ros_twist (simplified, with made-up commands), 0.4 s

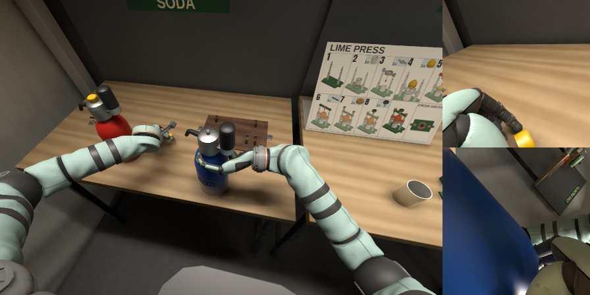R 430 123 173, 49 87 1, -87 49 1, 49, tips 7 10 105, 15 77 105, 3 66 105. L 588 338 15, 44 -30 -85, -57 -82 -1, 20, tips 13 -17 104, 13 -62 106, 5 -36 62. Base. Head 12 43. Camera 148 19 559, 60 15 -78, 21 -98 -3

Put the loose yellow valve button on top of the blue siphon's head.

right_twist: {linear: {x: 0.000, y: 0.000, z: 0.000}, angular: {x: 0.00, y: 0.00, z: 0.00}}
right_gripper: {position: 0.034}
right_thumb: {thumb_x: 0.000, thumb_y: 0.000, thumb_z: 0.000}
right_index: {index_x: 0.000, index_y: 0.000, index_z: 0.000}
right_middle: {middle_x: 0.000, middle_y: 0.000, middle_z: 0.000}
left_twist: {linear: {x: 0.008, y: -0.004, z: 0.001}, angular: {x: 0.63, y: 0.93, z: 0.00}}
left_gripper: {position: 0.020}
left_thumb: {thumb_x: 0.000, thumb_y: 0.000, thumb_z: 0.000}
left_index: {index_x: 0.000, index_y: 0.000, index_z: 0.000}
left_middle: {middle_x: 0.000, middle_y: 0.000, middle_z: 0.000}
cmd_vel: {linear: {x: 0.000, y: 0.000}, angular: {z: 0.000}}
head: {pan: 0.00, tilt: 0.00}
